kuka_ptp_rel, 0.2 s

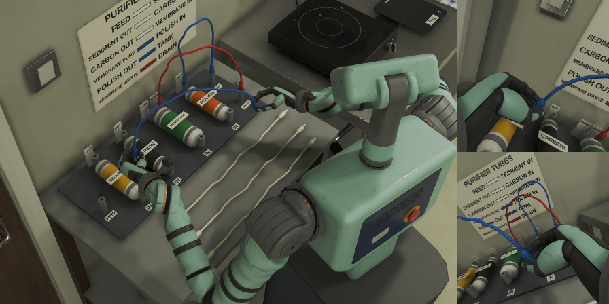R joints 36 55 -56 116 -7 -26 157, 476 -67 155, 19 93 -30, 98 -19 4, 10, tips 13 30 104, 17 53 105, 3 52 105. L joints 3 22 4 116 19 -44 102, 526 307 155, 77 -55 -32, -60 -80 -7, 10, tips 12 -29 104, 17 -52 105, 3 -51 105. Torso joints 311. Base. Camera -406 698 1411, 49 -37 -78, -58 -81 2

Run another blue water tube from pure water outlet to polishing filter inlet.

R: PTP_REL {A1 -4.05, A2 -6.21, A3 6.29, A4 -4.47, A5 -0.92, A6 4.36, A7 -2.45}
R: GRIP(0.0)
R: SET_thumb({thumb_x -1.6, thumb_y -0.1, thumb_z 0.0})
L: PTP_REL {A1 7.18, A2 -7.69, A3 -1.36, A4 -7.82, A5 -10.63, A6 4.33, A7 4.15}
L: GRIP(0.0)
